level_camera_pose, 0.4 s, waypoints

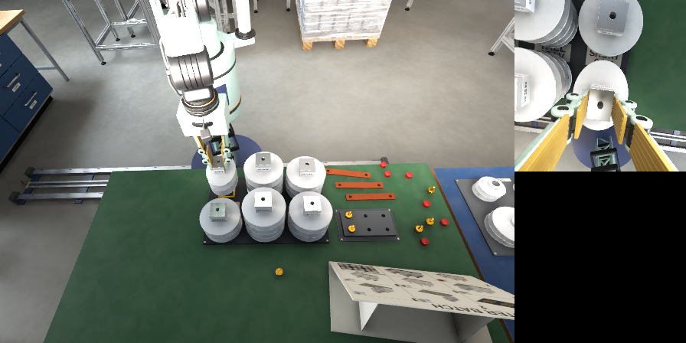R -164 662 506, 0 100 -1, -100 0 0, 37. Base. Camera 852, -5 82 57, 100 6 0
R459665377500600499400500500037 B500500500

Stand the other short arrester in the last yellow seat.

R459673376500600500400500500031 B500499500
